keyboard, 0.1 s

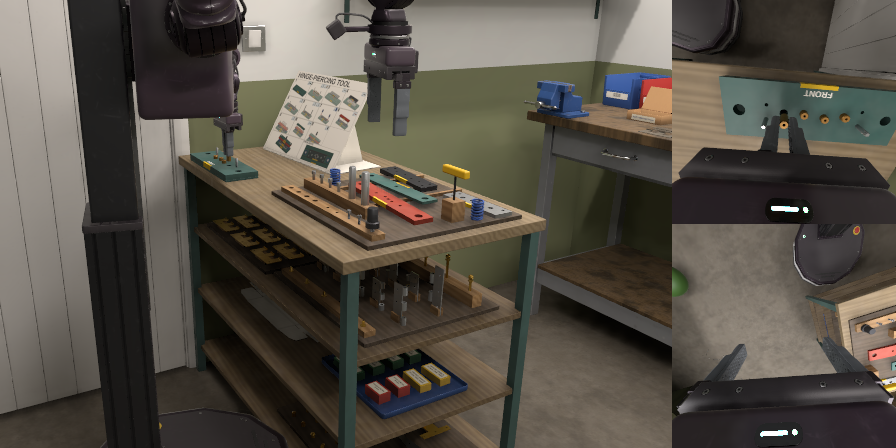R 84 204 1107, 0 100 0, -28 0 96, 110. L -322 475 2039, 0 100 0, -50 0 86, 13. Base. Camera 1361, 0 33 95, 100 -1 0

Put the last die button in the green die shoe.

L> f2 x13
